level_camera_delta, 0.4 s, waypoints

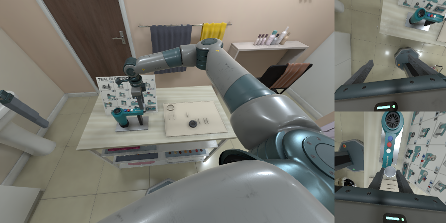R -161 542 479, 1 100 -1, -7 1 100, 44. L -465 310 164, 0 100 0, 91 0 41, 128. Base. Head -24 52. Camera 1584, 0 79 61, 100 0 0

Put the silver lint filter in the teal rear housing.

R387487480501500501490 L500499500500500500500 B500500500
